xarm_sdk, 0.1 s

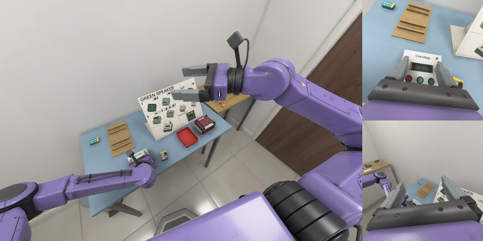R 419 -131 513, 59 78 -21, 81 -57 14, 94. L 469 96 75, 74 19 -64, 25 -97 0, 70. Base. Head -19 48. Camera 124 -26 696, 63 -22 -74, -33 -95 0
right.set_servo_cartesian([419.3, -130.9, 512.5, 146.0, -75.6, 88.0])
right.set_gripper_position(850)
left.set_servo_cartesian([469.1, 95.6, 75.3, 179.7, -50.3, 14.8])
left.set_gripper_position(630)
base.move(0.0, 0.0, 0.0)
head.move(-19.0, 47.9)

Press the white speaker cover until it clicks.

right.set_servo_cartesian([419.3, -130.8, 512.4, 146.0, -75.6, 88.0])
left.set_servo_cartesian([470.7, 97.1, 64.3, 179.7, -50.3, 14.8])
